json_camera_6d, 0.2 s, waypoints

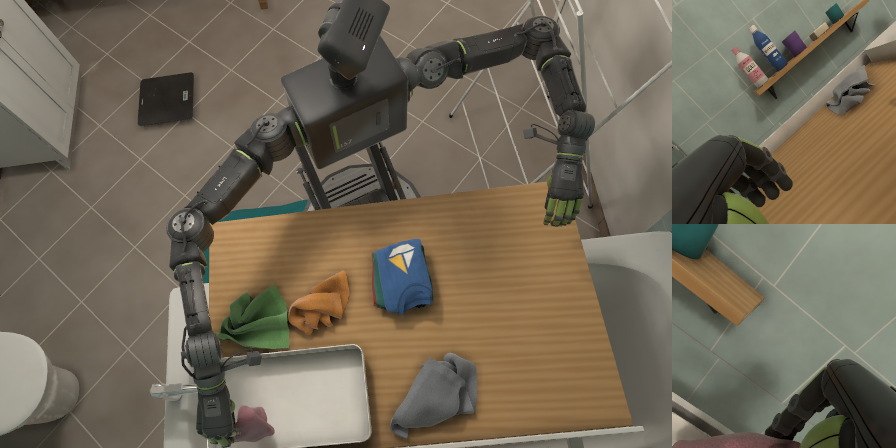R -226 461 1165, 14 62 77, 6 77 -64, 2, tips 8 34 123, 21 48 125, 7 54 127, -13 48 122, -28 49 109. L 536 -28 1317, 0 73 68, 24 -66 71, 45, tips 15 -17 124, 21 -77 125, 4 -77 125, -12 -77 122, -27 -79 110. Base. Camera 2248, -11 -37 -92
{"right": {"position": [-0.226, 0.461, 1.165], "rotation": [0.989, -0.132, -0.067, 0.059, 0.770, -0.636], "gripper": 0.002, "thumb": [0.008, 0.034, 0.123], "index": [0.021, 0.048, 0.125], "middle": [0.007, 0.054, 0.127], "ring": [-0.013, 0.048, 0.122], "little": [-0.028, 0.049, 0.109]}, "left": {"position": [0.536, -0.028, 1.317], "rotation": [-0.970, -0.166, 0.177, 0.243, -0.660, 0.711], "gripper": 0.045, "thumb": [0.015, -0.017, 0.124], "index": [0.021, -0.077, 0.125], "middle": [0.004, -0.077, 0.125], "ring": [-0.012, -0.077, 0.122], "little": [-0.027, -0.079, 0.110]}, "base": [0.000, 0.000, 0.000]}

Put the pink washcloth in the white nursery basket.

{"right": {"position": [-0.234, 0.477, 1.178], "rotation": [0.989, -0.124, -0.078, 0.045, 0.764, -0.643], "gripper": 0.000, "thumb": [0.020, 0.072, 0.104], "index": [0.018, 0.026, 0.114], "middle": [0.005, 0.038, 0.119], "ring": [-0.012, 0.042, 0.119], "little": [-0.027, 0.049, 0.109]}, "left": {"position": [0.537, -0.028, 1.318], "rotation": [-0.970, -0.167, 0.176, 0.242, -0.660, 0.711], "gripper": 0.045, "thumb": [0.015, -0.017, 0.124], "index": [0.021, -0.078, 0.126], "middle": [0.004, -0.077, 0.124], "ring": [-0.013, -0.078, 0.121], "little": [-0.027, -0.079, 0.110]}, "base": [0.000, 0.000, 0.000]}
